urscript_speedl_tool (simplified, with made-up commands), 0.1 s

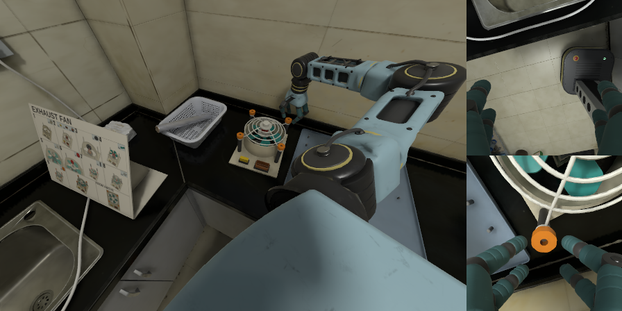R 262 443 581, 11 99 9, -65 0 76, 36, tips 19 -26 131, 19 27 131, -19 26 131, -19 -26 131. L -396 268 -247, 0 100 0, 67 0 74, 112, tips 19 66 131, 19 -66 131, -19 -66 131, -19 66 131. Base. Head -48 51. Camera 564, 0 78 62, 100 0 0

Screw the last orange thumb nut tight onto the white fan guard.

right: speedl(in_tool([0.005, 0.034, -0.002, -0.30, -0.02, -1.94]), a=5)
right: rq_move(172)
right: set_thumb([0.000, 0.000, 0.000])
right: set_index([0.000, 0.000, 0.000])
right: set_middle([0.000, 0.000, 0.000])
right: set_ring([0.000, 0.000, 0.000])
left: speedl(in_tool([0.000, 0.000, 0.000, 0.00, 0.00, 0.00]), a=5)
left: rq_move(0)
left: set_thumb([0.000, 0.000, 0.000])
left: set_index([0.000, 0.000, 0.000])
left: set_middle([0.000, 0.000, 0.000])
left: set_ring([0.000, 0.000, 0.000])
set_base([0.000, 0.000, 0.00])
set_head([0.00, 0.00])
